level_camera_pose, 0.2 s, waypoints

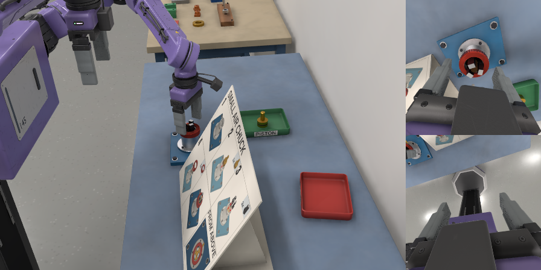R -231 414 850, 0 100 0, -6 0 -100, 94. L -77 738 1131, 0 100 0, 47 0 88, 78. Base. Camera 835, -3 57 82, 100 5 0
R442603462500600500494500400094 L481685533500600500547500588078 B500500500

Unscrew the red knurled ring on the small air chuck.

L481690533500600500550500587078
